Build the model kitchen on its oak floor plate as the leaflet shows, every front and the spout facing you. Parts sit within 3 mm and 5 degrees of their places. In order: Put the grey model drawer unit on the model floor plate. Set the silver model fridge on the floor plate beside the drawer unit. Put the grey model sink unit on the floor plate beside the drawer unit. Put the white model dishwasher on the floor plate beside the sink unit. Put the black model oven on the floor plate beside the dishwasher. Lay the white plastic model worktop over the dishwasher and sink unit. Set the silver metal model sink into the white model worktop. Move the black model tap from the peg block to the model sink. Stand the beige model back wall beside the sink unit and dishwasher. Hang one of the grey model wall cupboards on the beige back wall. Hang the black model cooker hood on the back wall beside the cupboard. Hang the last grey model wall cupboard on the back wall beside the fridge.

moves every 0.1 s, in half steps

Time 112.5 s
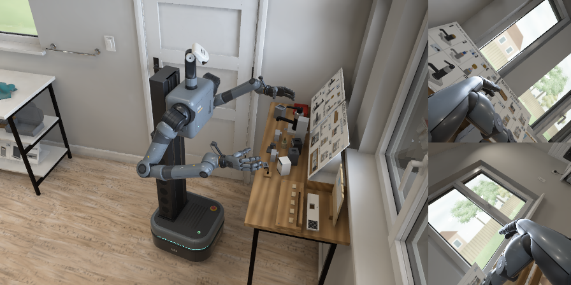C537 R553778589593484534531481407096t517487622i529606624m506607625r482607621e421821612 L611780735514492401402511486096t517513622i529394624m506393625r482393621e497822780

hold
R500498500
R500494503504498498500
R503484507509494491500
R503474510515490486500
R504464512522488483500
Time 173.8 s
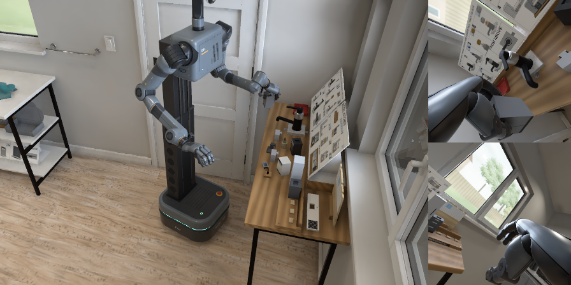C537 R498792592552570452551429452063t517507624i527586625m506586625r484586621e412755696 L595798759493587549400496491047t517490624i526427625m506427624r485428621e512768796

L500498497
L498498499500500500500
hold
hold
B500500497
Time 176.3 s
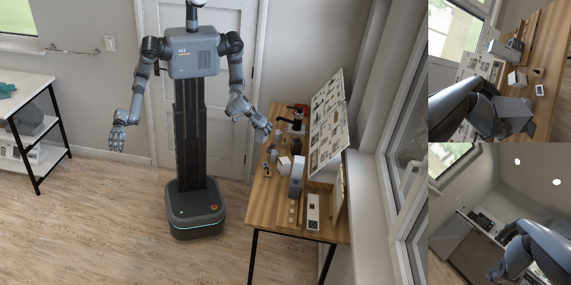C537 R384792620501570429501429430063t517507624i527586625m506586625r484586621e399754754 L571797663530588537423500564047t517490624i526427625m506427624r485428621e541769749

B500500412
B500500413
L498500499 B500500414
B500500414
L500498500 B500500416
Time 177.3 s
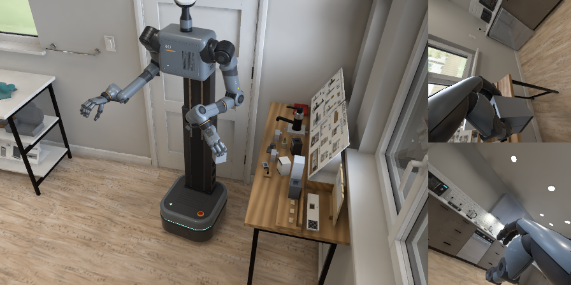C537 R331792693460570441460429442063t517507624i527586625m506586625r484586621e421754794 L510797620546588513474500597047t517490624i526427625m506427624r485428621e535769708

B500500437
B500500441
L502500501 B500500446
B500500451
B500500457
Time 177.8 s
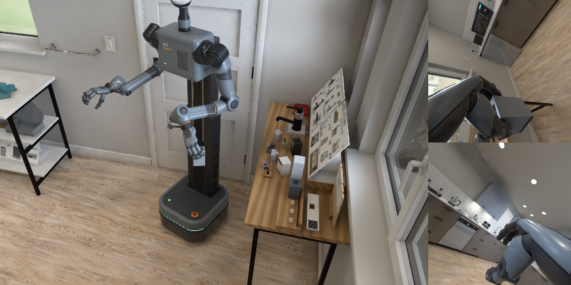C537 R325792724448570451449429452063t517507624i527586625m506586625r484586621e434754803 L484797615548588503495500600047t517490624i526427625m506427624r485428621e527769696

R501500498 B500500462
Lt500477497m500508497 B500500468
B500500474
R498498499 B500500480
L503498500 B500500487
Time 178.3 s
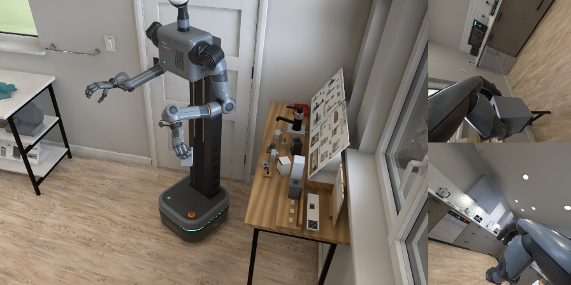C537 R324792741443570457443429458063t517507624i527586625m506586625r484586621e442755807 L470797615548588497507500600047t516490624i526427625m506427624r485428621e522769690

R500500497 B500500493
R501500498 B501500500
B505500507
B511500515
B517500524
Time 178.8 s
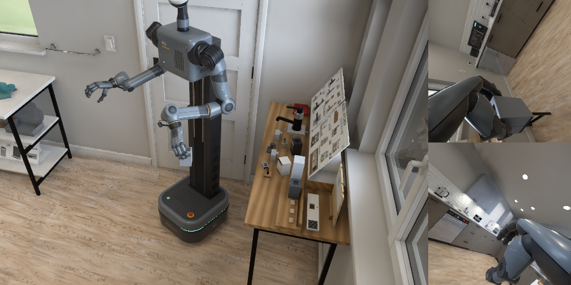C537 R324792740443570457444429458063t517507624i527586625m506586625r484586621e440755805 L469797614548588497507500600047t516490624i526427625m506427624r485428621e521769688

L498502496 B522500532
R497502493 B528501540
L500500497500498500500 B533501547
B538502552
R500500497 B543502557
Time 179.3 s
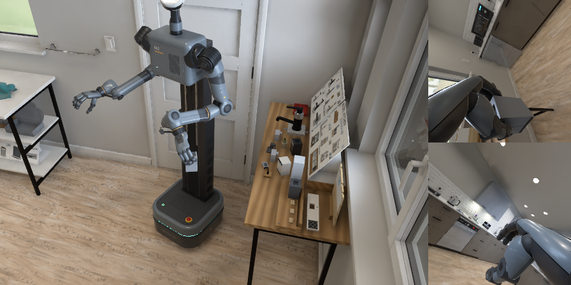C537 R315792709449570450450429451063t517507624i527586625m506586625r484586621e420755787 L477797604548588503493500600047t516490624i526427625m506427624r485428621e517769684

L501502498 B547503564
R499502494 L501502496t502477497 B550503568
B554504573
B557504576
B559505579
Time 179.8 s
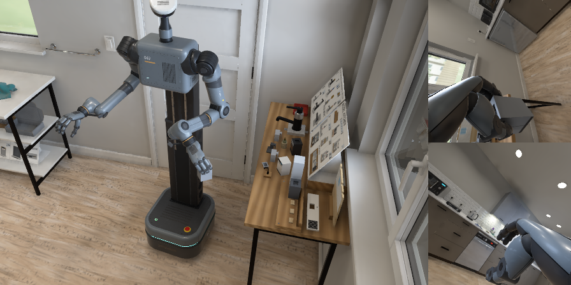C537 R312792642465570438465429439063t517507624i527586625m506586625r484586621e393755750 L497797586545588517465500594047t517490624i526427625m506427624r485428621e514769675

B561505581
B562505582
R503498500 B563505583
B564505584
B563505583
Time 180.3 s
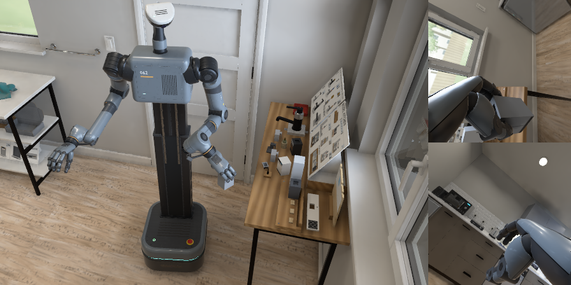C537 R331792569486570430486429431063t517507624i527586625m506586625r484586621e374755697 L523797573537588530438500578047t517490624i526427625m506427624r485428621e512769664

B562505582
B561505581
B559505577
B556505573
B553504569
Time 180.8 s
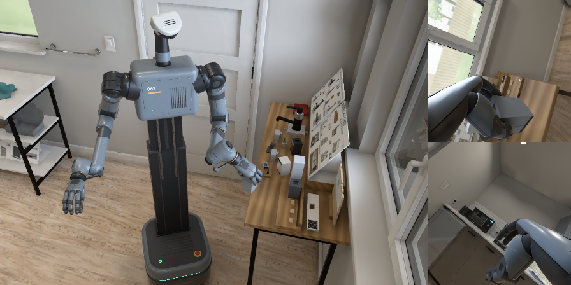C537 R369792508507571430507429430063t517507624i527586625m506586625r484586621e373755643 L552797569527588540417500556047t517490624i526427625m506427624r485428621e514769652

B549504564
B546503559
B542503554
R498498503 B537503547
L499498502 B532502541
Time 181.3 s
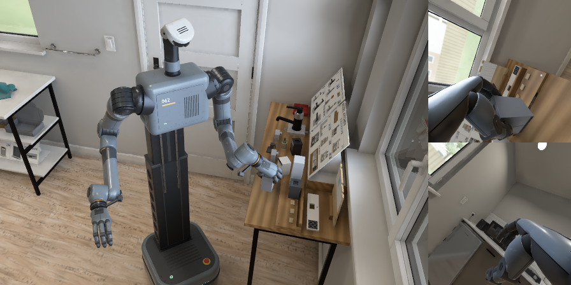C537 R409792471523571433522429433063t517507624i527586625m506586625r484586621e382755604 L573798572517588545407500536047t517490624i526427625m506427624r485428621e517769644

B527502533
B521502526
L496498502 B515501519
R495498504 B510501511
L497498500
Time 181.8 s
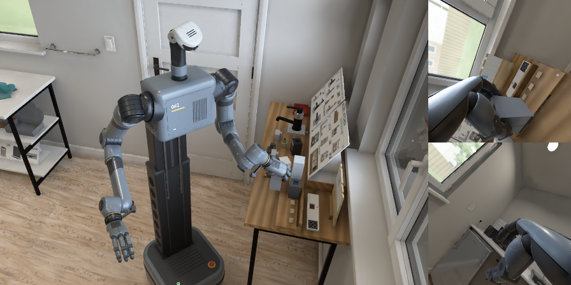C537 R427792459529571435529429435063t517507624i527586625m506586625r484586621e388755588 L582798574513588546404500528047t517490624i526427625m506427624r485428621e520769641

R495500504
hold
hold
L500498500500502500500
hold
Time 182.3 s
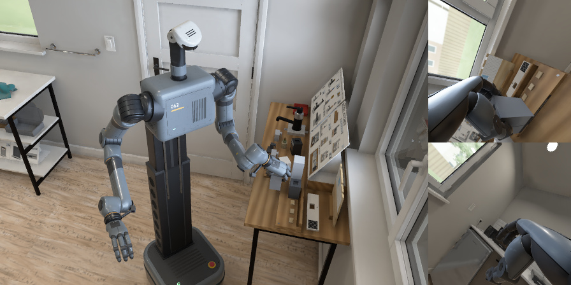C537 R427792459529570435528429436063t517507624i527586625m506586625r484586621e388755588 L582797574513588546404500528047t517490624i526427625m506427624r485428621e520769641

hold
hold
hold
hold
L521522495
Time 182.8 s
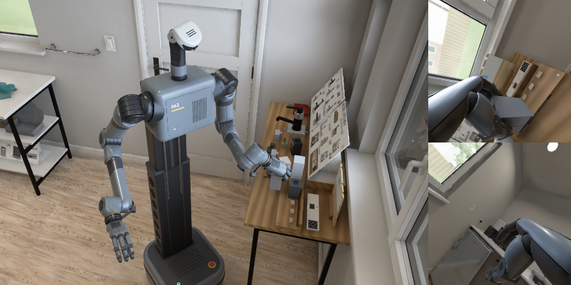C537 R427792459529570435529429436063t517507624i527586625m506586625r484586621e388755588 L582797574513588546404500528047t517490624i526427625m506427624r485428621e520769641

L543546488
L560566484500498500500
L569574483
L569570490
L563562498
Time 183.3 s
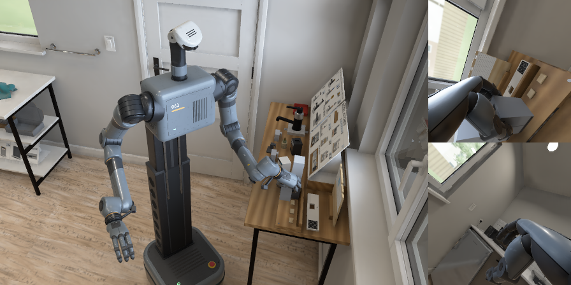C537 R427792459529570435529429436063t517507624i527586625m506586625r484586621e388755588 L597814571512588546404499527047t517490624i526427625m506427624r485428621e527769635

L554548504
L544536507
L525518506
L510506503
hold
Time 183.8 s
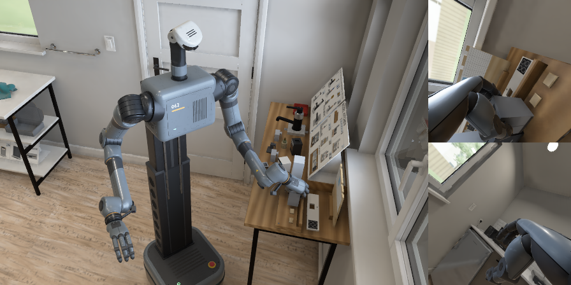C537 R427792459529570435529429436063t517507624i527586625m506586625r484586621e388755588 L607822572513588546404500527047t517490624i526427625m506427624r485428621e532769633

hold
hold
L500500500
hold
L500502503
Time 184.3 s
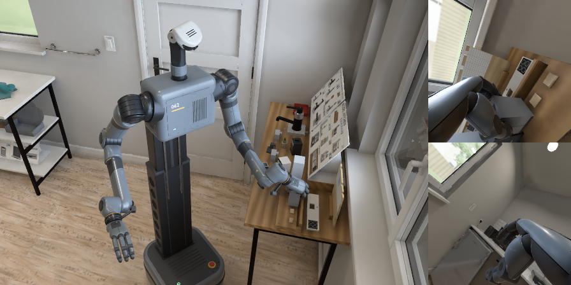C537 R427792459529570435529429436063t517507624i527586625m506586625r484586621e388755588 L607823572513588546404500527047t517490624i526427625m506427624r485428621e532769633

L501504506
L500504507
L500504507
L503506507502500501500
L503506507
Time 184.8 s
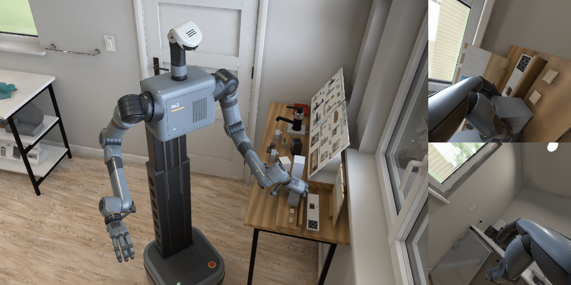C537 R427792459529570435529429436063t517507624i527586625m506586625r484586621e388755588 L607824573512588546404499527047t517490624i526427625m506427624r485428621e531769634

L502506504
L500508500
L500508500
L500508500t500477497i500512498m500507498
L500510500
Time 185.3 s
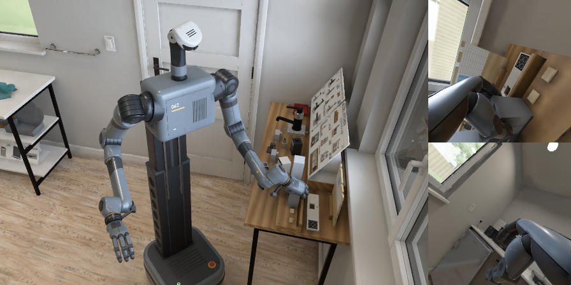C537 R427792459529570435529429436063t517507624i527586625m506586625r484586621e388755588 L607827574513588546404499527047t517490624i526427625m506427624r485428621e532769634

L500510500
hold
hold
L500502500499500502500t501482498i500509498m500505498r500502500
Lt500494500i500503500m500502500r500501500
Lt500501500i500499500m500499500r500499500
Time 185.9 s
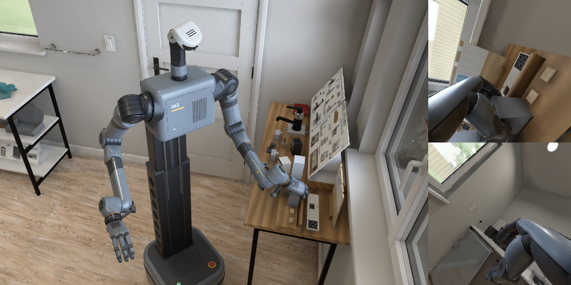C537 R427792459529570435529429436063t517507624i527586625m506586625r484586621e388755588 L607827574512588546404499527049t516492624i526426625m506427624r485427621e532769634

Lt500501500i500499500m500499500r500499500
Lt500501500i500498500m500498500r500498500
Lt500502500i500498500m500498500r500497500
Lt500505500i501493500m500493500r499493500
Lt501506500i501489500m500489501r499488500
Lt501502500m500491500
Lt500498500
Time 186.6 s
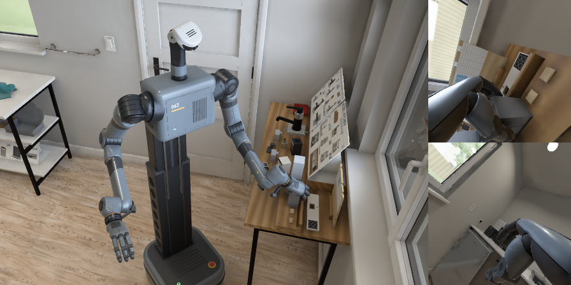C537 R427792459529570435529429436063t517507624i527586625m506586625r484586621e388755588 L607828574512588546404499527066t517497624i527415625m506416625r484415621e532769634

L498496499t500496500m500498500
L494474498e503498507
L490450497t500498500e500498510
L488436499e497498510
L490430503497498500500t500503500i500496500m500496500r500496500
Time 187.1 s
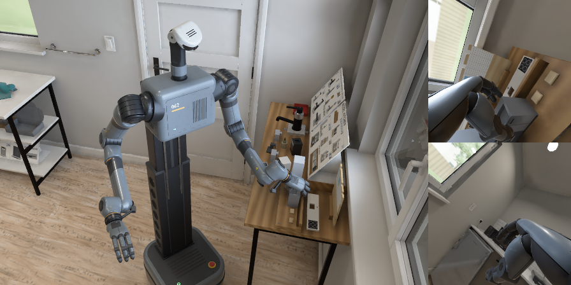C537 R427792459529570435529429436063t517507624i527586625m506586625r484586621e388755588 L605819573512588546404499528064t517494624i527414625m506414625r484414621e531769635

L496416509493498500500t500505500i501495500m500494500r499494500
L500404517490496500500m500495500
L502400528484496501500
L501404537479494502500
L502422548473492503500
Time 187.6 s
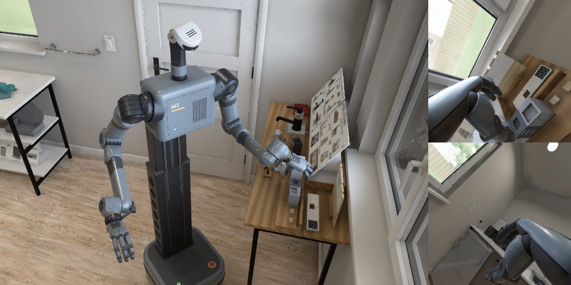C537 R427792459529570435529429436063t517507624i527586625m506586625r484586621e388755588 L605794578510593534403502524074t517498624i528409625m506408625r483408621e528768641

L505444555468492504500
L504466557466492503500e456488545
L503480558466492503500
L504490560466492503500
L504496560465490505500e449478547
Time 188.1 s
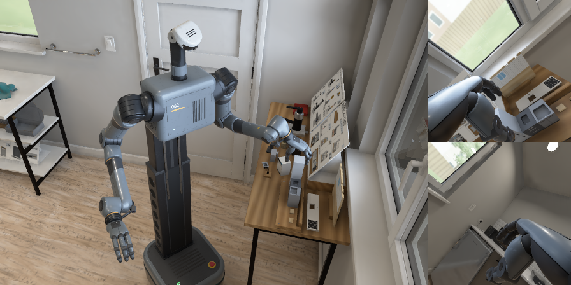C537 R427792459529570435529429436063t517507624i527586625m506586625r484586621e388755588 L606786591506600507402504517074t517499624i528409625m506408625r483408621e515765652

L503498558466490503500e457468558
L504500560466492503500e454468551
L504500560466492503500e453464545
L503502558465490505500e458460549
L503506558465490505500e460460543
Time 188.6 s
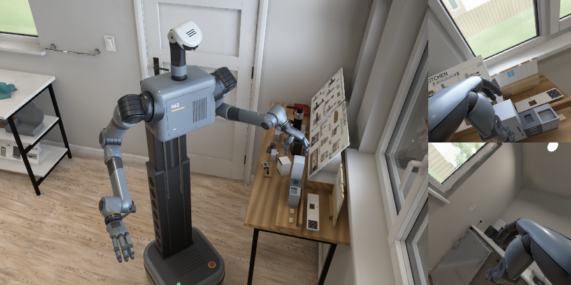C537 R427792459529570435529429436063t517507624i527586625m506586625r484586621e388755588 L607785607503596473400505506074t517499624i528409625m506408625r483408621e504755666

L503512558466492503500e462460537
L504520557466492503500e465462532
L504530557466492503500
L502542553469492502500
L502548543473492503500
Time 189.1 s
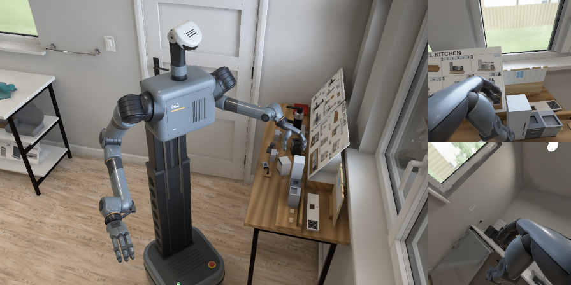C537 R427792459529570435529429436063t517507624i527586625m506586625r484586621e388755588 L608791621503583445400502498074t517499624i528409625m506408625r483408621e496746674

L501532526484494501500
L500512510494498501500
hold
hold
hold
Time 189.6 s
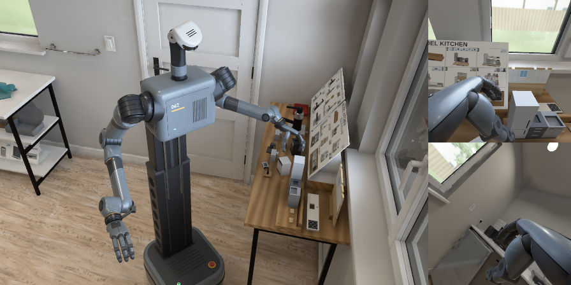C537 R427792459529570435529429436063t517507624i527586625m506586625r484586621e388755588 L608795625504579439400501495074t517499624i528409625m506408625r483408621e496745675

hold
B500500505
B500500519
B500500538
R503500500 L500500503 B499500554
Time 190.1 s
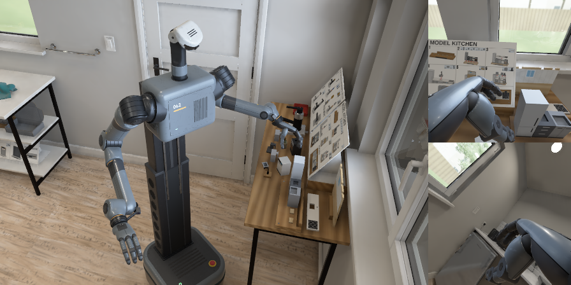C537 R438792457534570437533429438063t517507624i527586625m506586625r484586621e389755584 L606795635508579439401501488074t517499624i528409625m506408625r483408621e492745677

B499500558
B500500552
B500500537
B499500516
R497502498 L502498494
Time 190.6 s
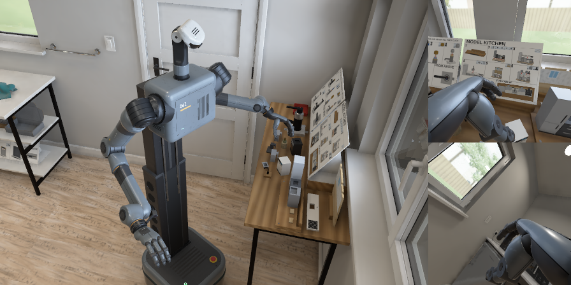C537 R459792455542570443541429443063t517507624i527586625m506586625r484586621e394755573 L601795655517579441403501474074t517499624i528409625m506408625r483408621e480744681

R496500499
L498500499
hold
hold
hold
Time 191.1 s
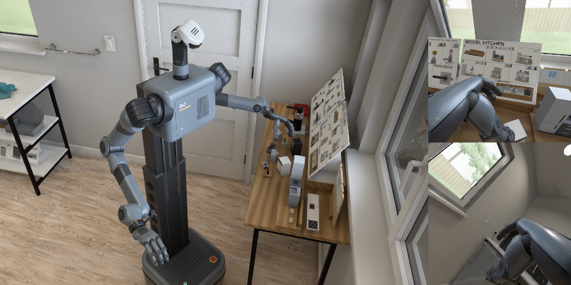C537 R457792455542570442541429443063t517507624i527586625m506586625r484586621e393755574 L601795654516579441403501475074t517499624i528409625m506408625r483408621e480745680

hold
L500528500
L499558502
L499582502
L500592503
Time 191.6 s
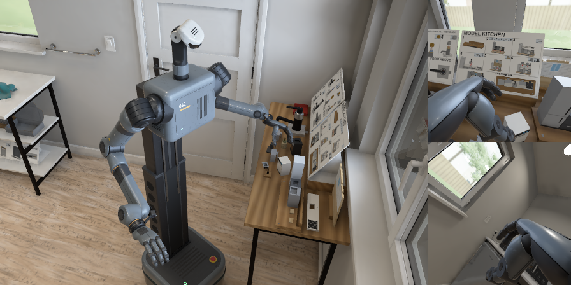C537 R457792455542570443541429443063t517507624i527586625m506586625r484586621e393755574 L600808654516579441403501475074t517499624i528409625m506408625r483408621e482747679

L500584503
L500564500
L498534499
L498512499
hold
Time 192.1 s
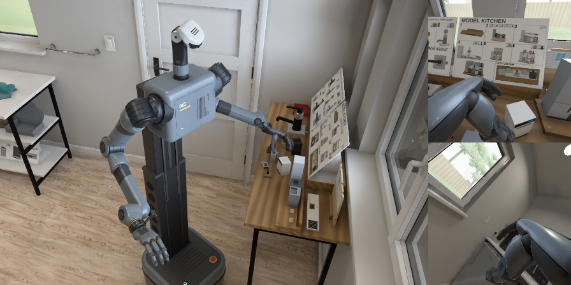C537 R458792455542570443541429443063t517507624i527586625m506586625r484586621e393755574 L600820654516579441403501475074t517499624i528409625m506408625r483408621e486750678

hold
hold
L504512483501498498500
L508522469e506522477
L509528460e514518483
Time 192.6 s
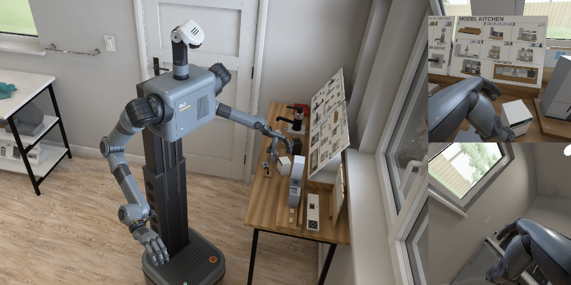C537 R458792455542570443541429443063t517507624i527586625m506586625r484586621e393755574 L601823650517579441403502474074t517499624i528409625m506408625r483408621e486752675

L511528461e516516487
L511526464e515514489
L508524471e514512490
L507520473e513510492
L505516476e510510490
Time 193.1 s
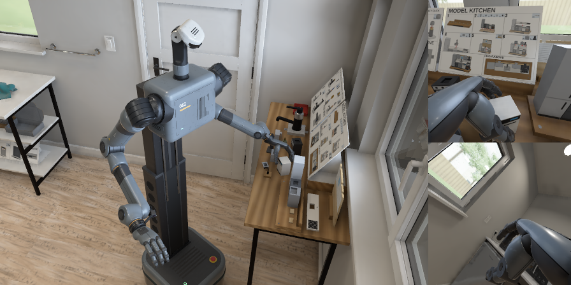C537 R458792455542570443541429443063t517507624i527586625m506586625r484586621e393755574 L604829642517579441403502474074t517499624i528409625m506408625r483408621e491756673

L505510486
hold
hold
Lt500498500i500502500m500503500r500502500
Lt500495500i500504500m500505500r500505500
Lm500505500
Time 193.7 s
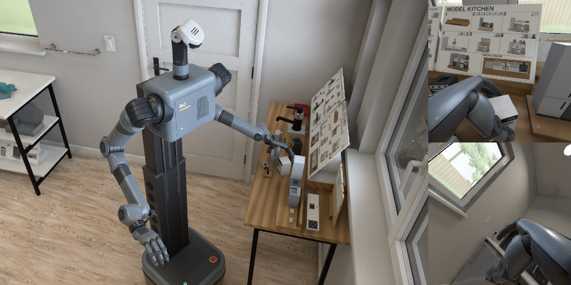C537 R458792455542570443541429443063t517507624i527586625m506586625r484586621e393755574 L604830641517579441403502474068t517496624i527411625m506412625r484411621e491757672

Lt500496500i500504500m500505500r500505500
Lt500496500i500504500m500505500r500505500
Lt500496500i500504500m500505500r500505500
Lt500496500i500504500m500505500r500505500
Lt500496500i500504500m500505500r500505500
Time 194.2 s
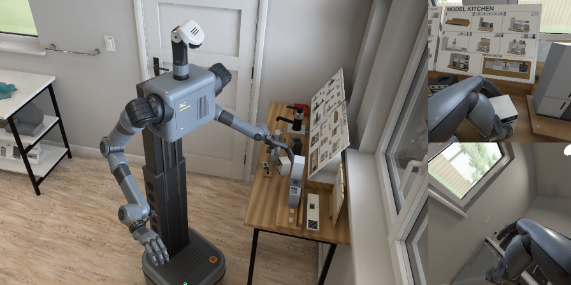C537 R458792455542570443541429443063t517507624i527586625m506586625r484586621e393755574 L604830641517579441403502474057t517491624i527416625m506418625r484417621e491757672

Lt500496500i500504500m500505500r500505500
Lt500496500i500505500m500505500r500505500
Lt500496500i500505500m500501500r500505500
Lt500501500i500505500m500499500r500502500
Lt500499500i500501500m500501500
Lt500491499i500504499m500504499r500501500
Lt501482498i499508499m500506499r500502499
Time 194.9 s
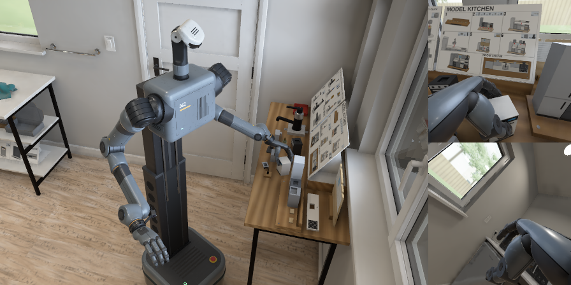C537 R458792455542570443541429443063t517507624i527586625m506586625r484586621e393755574 L604830641517579441403502474049t517488624i526423625m506423625r485423621e491757672

Lt501477496i499511498m500507498r500503499
hold
Lt501477496i499512498m500508498
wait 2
L500472500t502478496
L496446499e483482517
L485434494e471476521
L469432485500502500500e460476511
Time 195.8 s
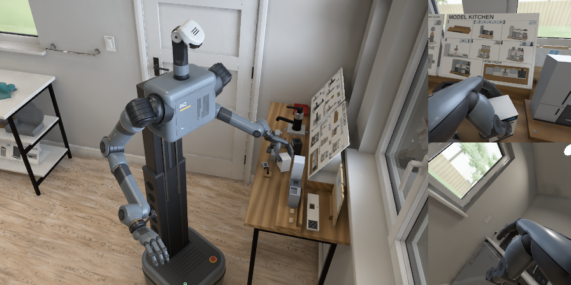C537 R458792455542570443541429443063t517507624i527586625m506586625r484586621e393755574 L604823641517579442403502474047t517486623i526423625m506423625r485423621e488754674

L447432475500504500500
L430434467498506499500
L425440454498508499500
L430446440500510500500
L447458423499514502500e468476497
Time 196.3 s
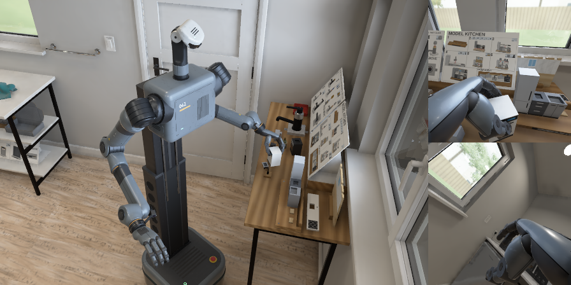C537 R458792455542570442541429443063t517507624i527586625m506586625r484586621e393755574 L587806632515580441402502478047t517486623i526423625m506423625r485423621e470746671

L466472407497516500500e498486516
L481488396497518500500e525504520
L492496394500518500500e544522517
L498498393500518500500e559530517
L499500391497518500500e567534513
